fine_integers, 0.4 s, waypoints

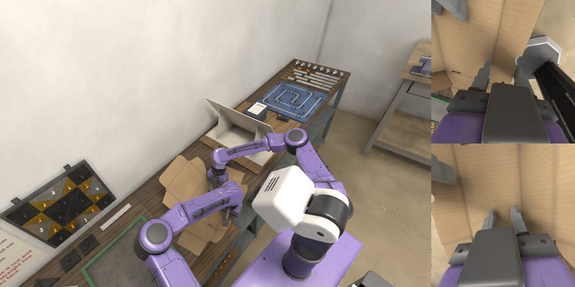R 516 -111 20, -14 38 -91, 93 38 1, 34. L 380 -70 37, 11 3 -99, -92 -38 -11, 53. Base. Camera 27 213 976, 56 -41 -72, -66 -74 -9
51552,-11092,1977,-15501,-23105,-3400,3409,38013,-7044,3666,-25329,17004,-1132,5340,0,0,0

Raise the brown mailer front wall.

51396,-11143,953,-15490,-23077,-3299,3514,42171,-5396,6166,-26660,17658,-3845,4043,15,0,4
